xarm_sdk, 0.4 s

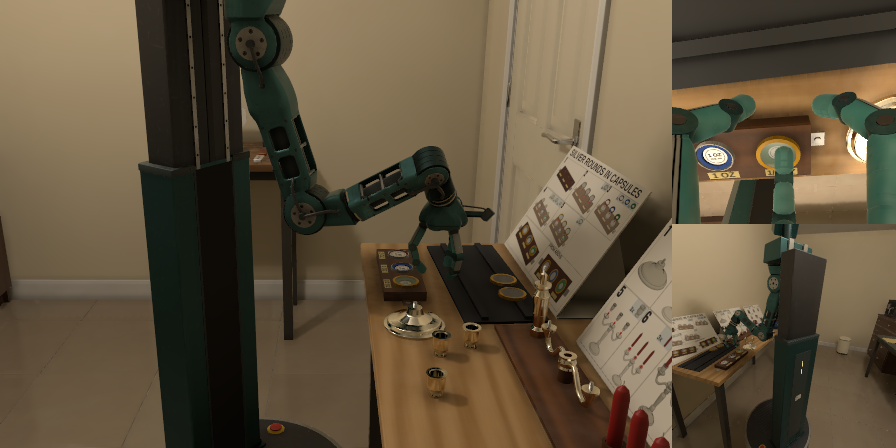R 390 201 67, 0 0 -100, 2 -100 0, 56, tips 0 -36 152, 31 18 153, -32 18 153. Base. Camera 968 -994 602, -55 77 -32, 81 58 0
arm.set_servo_cartesian([389.6, 201.4, 66.8, 179.9, 0.1, 1.0])
arm.set_gripper_position(321)
arm.move_thumb(0.0, -36.1, 152.3)
arm.move_index(31.2, 18.0, 152.6)
arm.move_middle(-31.5, 18.2, 152.7)
base.move(0.0, 0.0, 0.0)

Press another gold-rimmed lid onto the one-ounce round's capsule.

arm.set_servo_cartesian([475.7, 242.0, 58.0, 180.0, 0.0, 2.6])
arm.set_gripper_position(323)
arm.move_thumb(0.0, -36.4, 152.3)
arm.move_index(32.0, 18.7, 152.9)
arm.move_middle(-32.1, 18.3, 152.6)
